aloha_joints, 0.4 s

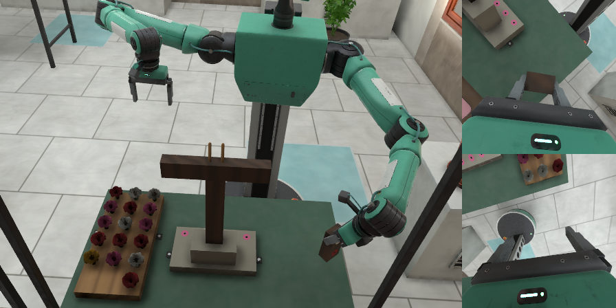R joints 12 102 6 131 -69 96 -139, 363 -412 1162, 0 0 -100, 0 -100 0, 110. L joints 79 26 -76 51 -76 102 -110, 710 208 994, -36 -34 -87, -69 72 0, 52. Torso joints 678. Base. Camera 1400 -43 1845, -76 -7 -65, -12 99 4
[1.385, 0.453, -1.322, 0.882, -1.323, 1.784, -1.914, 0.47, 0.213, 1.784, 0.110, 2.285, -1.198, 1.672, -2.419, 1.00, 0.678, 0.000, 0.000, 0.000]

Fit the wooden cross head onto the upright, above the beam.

[1.483, 0.483, -1.251, 0.972, -1.260, 1.753, -1.531, 0.38, 0.214, 1.783, 0.109, 2.286, -1.199, 1.673, -2.419, 1.00, 0.678, 0.000, 0.000, 0.000]
